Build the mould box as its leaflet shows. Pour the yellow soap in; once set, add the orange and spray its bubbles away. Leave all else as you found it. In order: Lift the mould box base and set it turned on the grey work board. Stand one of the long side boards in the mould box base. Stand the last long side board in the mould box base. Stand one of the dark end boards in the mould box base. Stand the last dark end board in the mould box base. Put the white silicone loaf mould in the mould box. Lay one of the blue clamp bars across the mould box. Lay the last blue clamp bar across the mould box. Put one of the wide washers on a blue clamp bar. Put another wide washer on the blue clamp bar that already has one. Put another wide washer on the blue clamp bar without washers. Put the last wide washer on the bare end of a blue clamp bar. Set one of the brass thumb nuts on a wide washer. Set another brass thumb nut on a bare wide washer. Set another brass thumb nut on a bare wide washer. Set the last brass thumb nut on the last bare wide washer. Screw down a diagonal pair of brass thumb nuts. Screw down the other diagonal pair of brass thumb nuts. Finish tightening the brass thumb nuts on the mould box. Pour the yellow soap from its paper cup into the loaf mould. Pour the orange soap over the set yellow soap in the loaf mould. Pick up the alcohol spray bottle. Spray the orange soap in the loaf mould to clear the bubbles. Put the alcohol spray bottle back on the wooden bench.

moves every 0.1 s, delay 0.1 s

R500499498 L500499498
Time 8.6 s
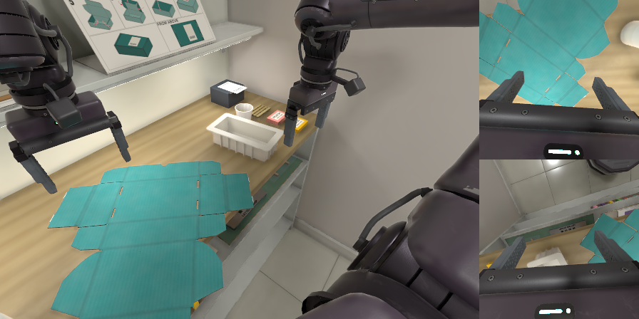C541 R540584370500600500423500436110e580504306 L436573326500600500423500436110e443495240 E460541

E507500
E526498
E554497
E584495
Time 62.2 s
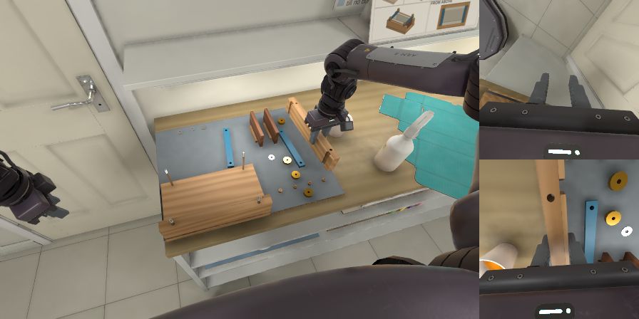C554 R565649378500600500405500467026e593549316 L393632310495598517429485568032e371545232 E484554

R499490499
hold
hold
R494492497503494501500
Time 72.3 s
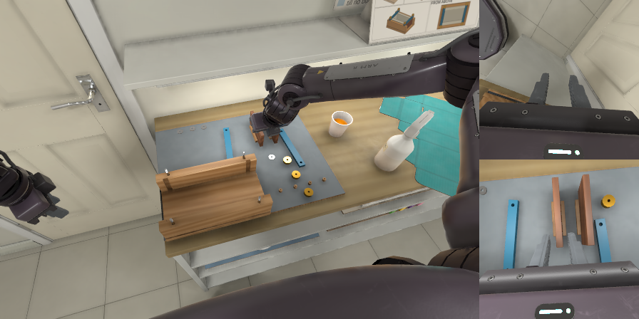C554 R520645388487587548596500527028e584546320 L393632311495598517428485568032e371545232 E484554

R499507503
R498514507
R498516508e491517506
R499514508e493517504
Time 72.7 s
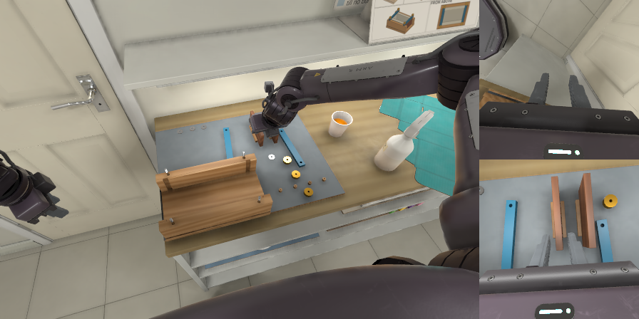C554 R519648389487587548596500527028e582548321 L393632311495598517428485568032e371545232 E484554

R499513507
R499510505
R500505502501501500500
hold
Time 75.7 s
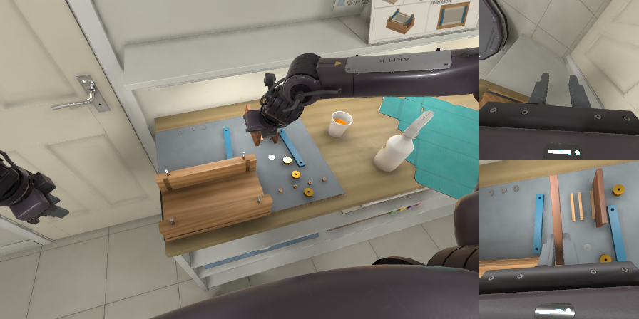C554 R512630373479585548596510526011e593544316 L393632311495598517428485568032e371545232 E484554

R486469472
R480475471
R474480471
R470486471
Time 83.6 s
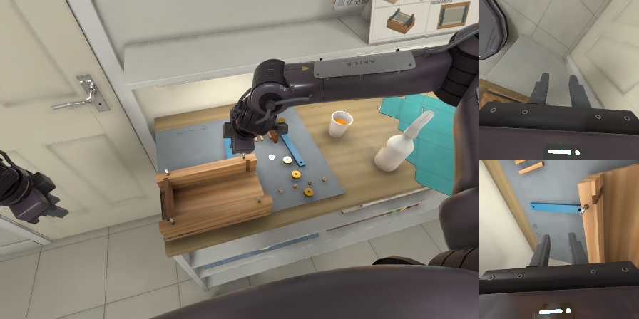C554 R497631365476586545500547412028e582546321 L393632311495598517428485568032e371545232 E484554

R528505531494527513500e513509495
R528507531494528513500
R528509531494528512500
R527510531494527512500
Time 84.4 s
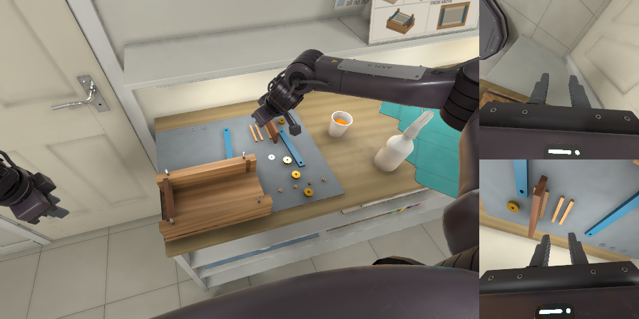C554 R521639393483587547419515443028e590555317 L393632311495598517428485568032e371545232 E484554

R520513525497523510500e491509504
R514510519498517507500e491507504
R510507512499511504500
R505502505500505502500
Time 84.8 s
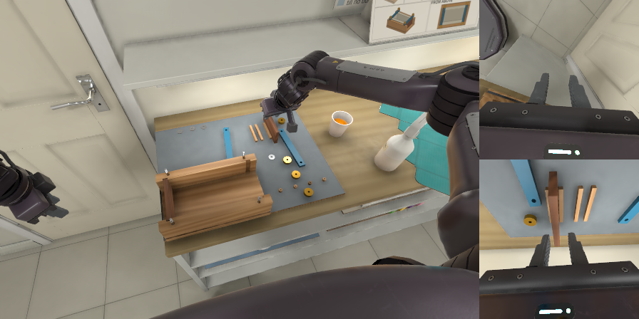C554 R528645404486587548404501471028e588559318 L393632311495598517429485568032e371545232 E484554

R502500500
hold
hold
hold
hold
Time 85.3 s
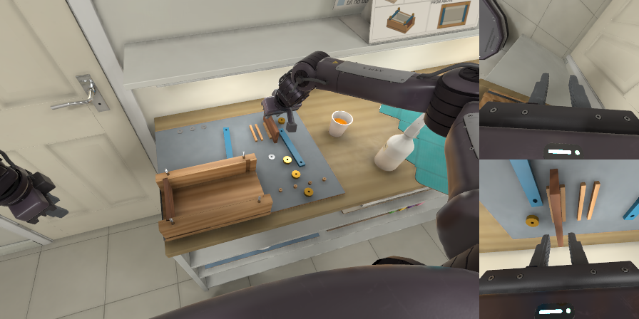C554 R529645405487587548404500473028e587560319 L393632311495598517428485568032e371545232 E484554

R500499499
R499499499
hold
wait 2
R500506503
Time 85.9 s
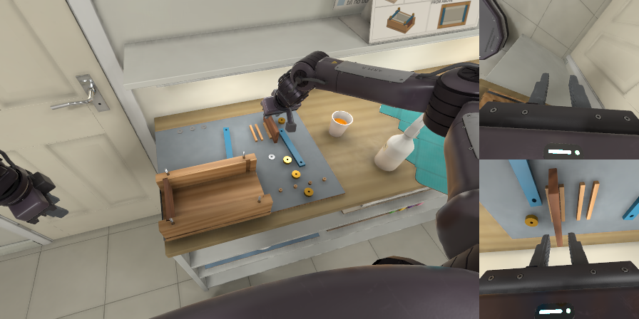C554 R529645405487587548404500473028e587560319 L393632311495598517428485568032e371545232 E484554

R499513507500501500500
R498516508
R498515508
R499513506
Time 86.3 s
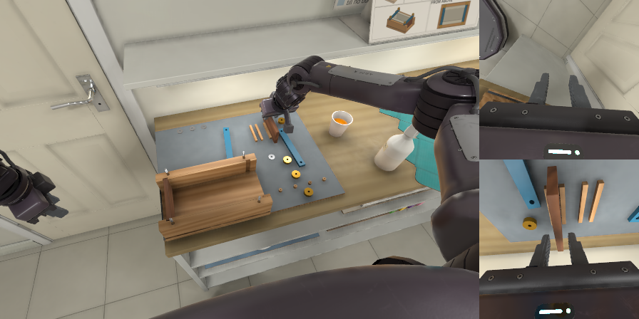C554 R528650407487587548403500474028e583562320 L393632311495598517428485568032e371545232 E484554

R499510505
R499505502
hold
R501499499
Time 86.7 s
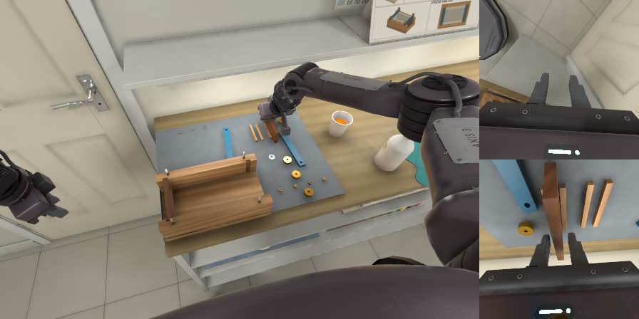C554 R527655410487587548403500474028e579565321 L393632310495598517428485568032e371545232 E484554

R501499499501500500472
hold
hold
hold
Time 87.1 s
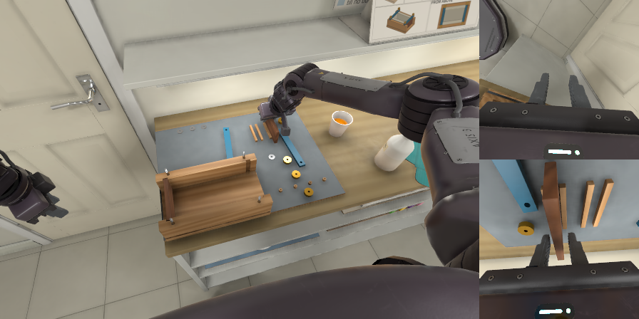C554 R527655410487586549403500474028e580565321 L393632311495598517428485568032e371545232 E484554

hold
hold
hold
hold
R501497498
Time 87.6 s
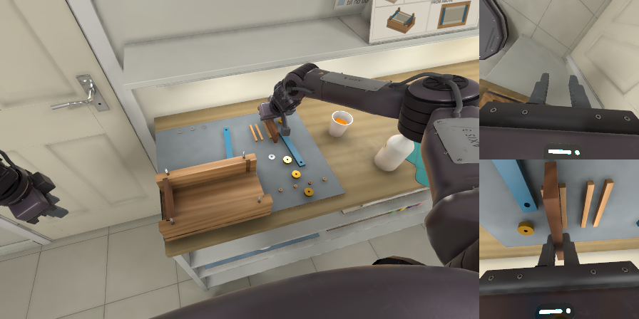C554 R527655410487586549403500474011e580565321 L393632311495598517428485568032e371545232 E484554

R501492498
R501489499
R501490499
R500493499
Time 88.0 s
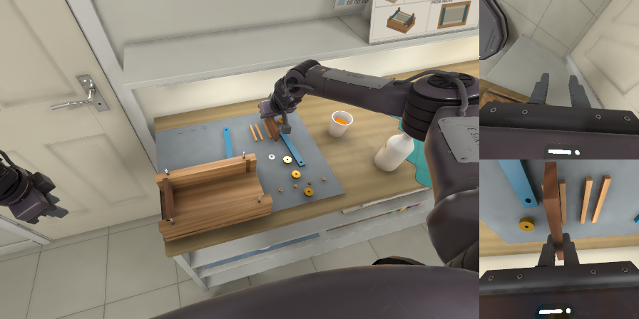C554 R528652410487586549403500474011e581564321 L393632311495598517428485568032e371545232 E484554

R500496499
hold
hold
R500497490
R499494480500500499500
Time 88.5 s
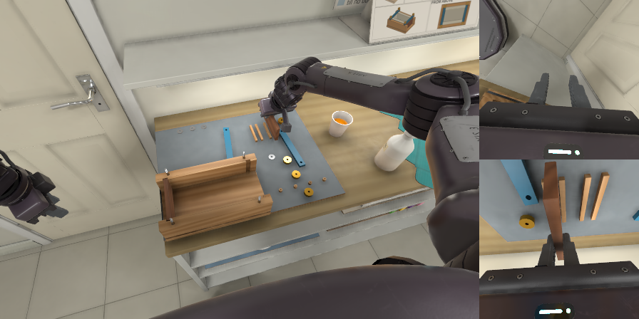C554 R527651410487586549403500474011e581563321 L393632311495598517428485568032e371545232 E484554

R498490471e515493494
R497487464501500499500e517491493
R496486462501500498500
R495486461500500498500
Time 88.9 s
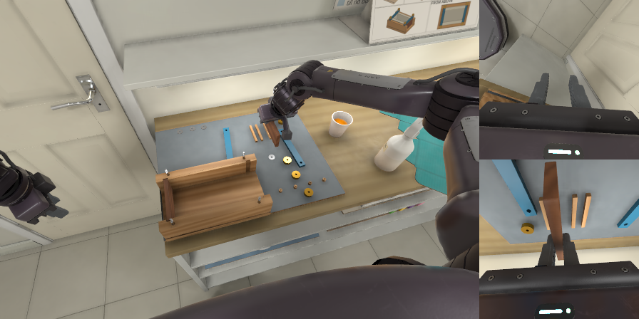C554 R526647398488586549403502474011e589561318 L393632310495598517428485568032e371545232 E484554

R494484462500500499500
R493484463500500499500
R493484463
R492484463e502493498
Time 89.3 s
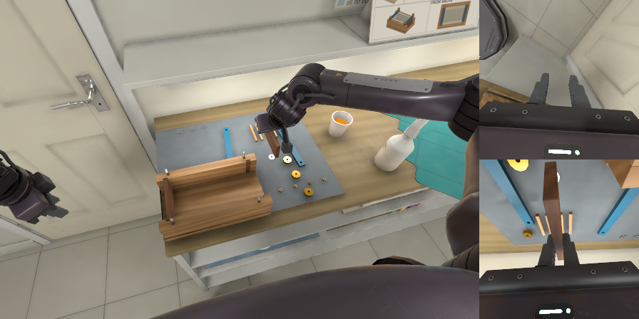C554 R523641382490586550404504474011e595558314 L393632311495598517428485568032e371545232 E484554

R490484463e499493500
R489486463e498496502
R487489462499501501500e495498504
R485492463e491499507
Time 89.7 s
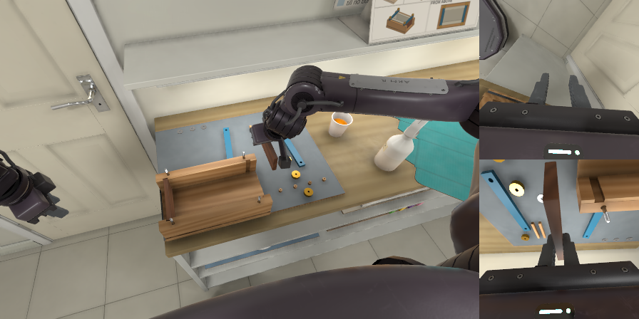C554 R519634366490586550404504474011e597556314 L393632311495598517428485568032e371545232 E484554

R484497465499500502500e489501507
R484501467499500502500e488503508
R488503475499500501500e489502508
R492503483499500501500e491502505
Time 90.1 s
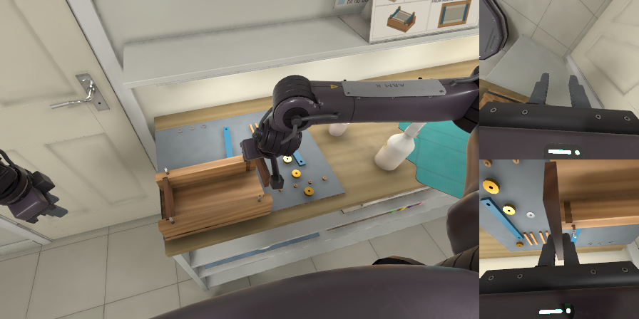C554 R512632350488586549403501475011e593556316 L393631311495598517428485568032e371545232 E484554

R496503491499500501500
hold
hold
hold
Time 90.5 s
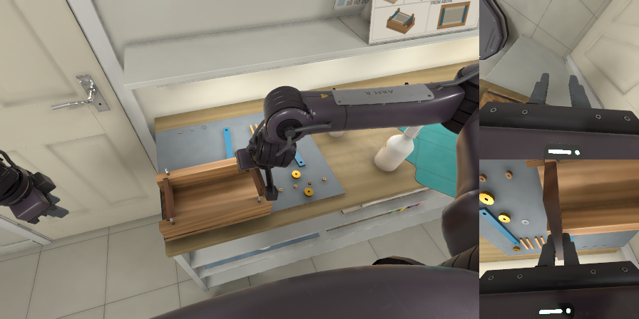C554 R509634346487587548403500475011e590557317 L393632311495598517428485568032e371545232 E484554

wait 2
R501501499
R501504500
R501505500
R501505499
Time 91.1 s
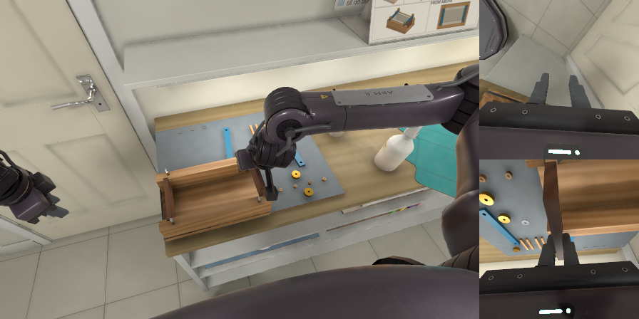C554 R509635346488587548403500475011e591557317 L393632311495598517428485568032e371545232 E484554

R501505499
R501504499
hold
hold
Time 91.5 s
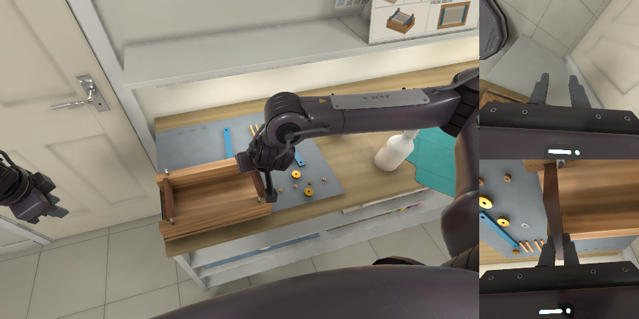C554 R509637346487587548403500475011e591559317 L393632311495598517428485568032e371545232 E484554

hold
R501505499
R501511499
R501514499
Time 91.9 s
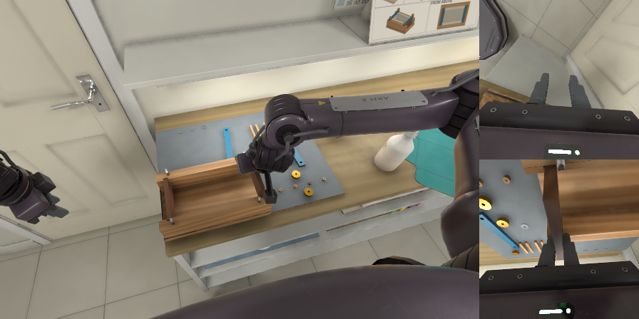C554 R509639347488587548403500475011e591559317 L393632311495598517428485568032e371545232 E484554

R500514499
R500513499
R501513499
R501512498
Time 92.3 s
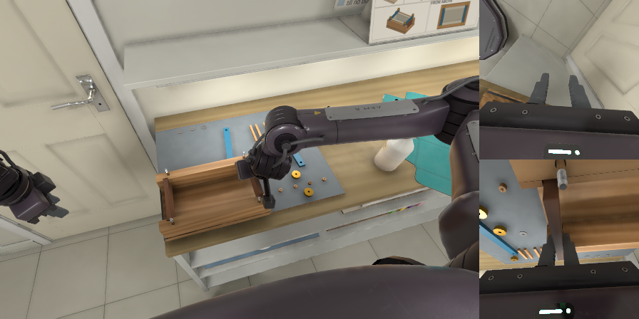C554 R509646347488587548403500475011e590562317 L393632311495598517428485568032e371545232 E484554

R501510498
R501507499
R501505499
hold
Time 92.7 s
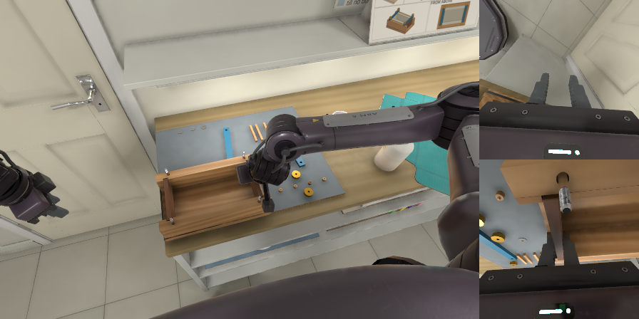C554 R509650346488587548403500475011e590565316 L393632311495598517428485568032e371545232 E484554

R500500499
hold
hold
R501499499500500500513
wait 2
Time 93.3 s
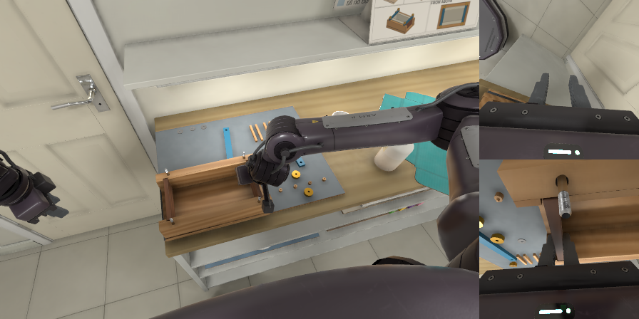C554 R509651346488587548403500475011e590565316 L393632311495598517428485568032e371545232 E484554

hold
R501498499 L500497500
R502492495e501494502 L499490505501500502500
R503483490 L497481512504500503500
